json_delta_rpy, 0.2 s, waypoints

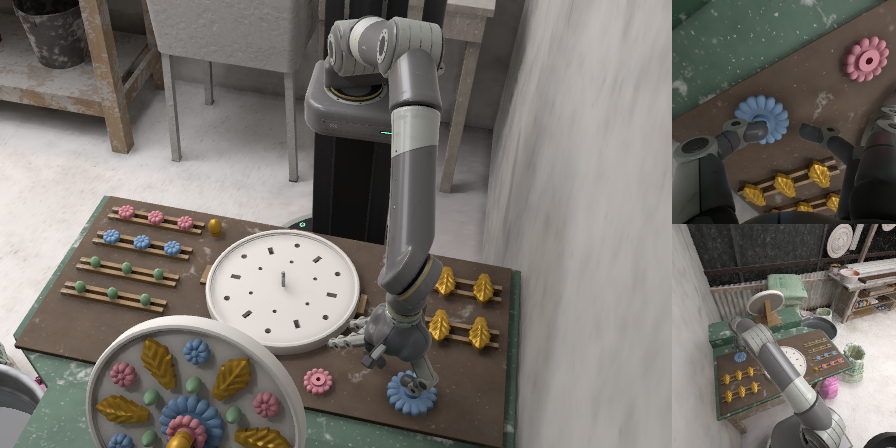R 720 171 832, 0 0 -100, -54 -84 0, 37, tips 0 -32 158, 30 122 159, 0 29 160, -30 122 159. Camera 1484 138 1959, -70 -8 -70, -16 99 4

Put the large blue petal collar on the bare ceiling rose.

{"arm": {"position": {"x": 2.8, "y": 29.0, "z": 0.8}, "rotation": {"roll": 0.0, "pitch": 0.0, "yaw": -0.5}, "grip": 0.25, "thumb": {"thumb_x": 0.0, "thumb_y": 0.2, "thumb_z": 0.1}, "index": {"index_x": 0.0, "index_y": 3.3, "index_z": -3.2}, "middle": {"middle_x": 0.0, "middle_y": -0.4, "middle_z": -0.2}, "ring": {"ring_x": 0.0, "ring_y": 3.3, "ring_z": -3.2}}}
